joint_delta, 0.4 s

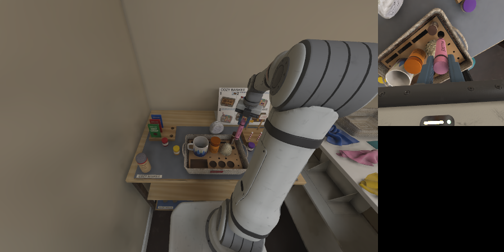R joints 20 13 109 0 59 13, 492 -159 281, 0 0 -100, -54 -84 0, 24. Torso joints 553. Base. Camera 5 147 748, 71 -2 -70, -3 -100 0

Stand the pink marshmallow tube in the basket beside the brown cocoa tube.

R500547550498403501476 B500500500
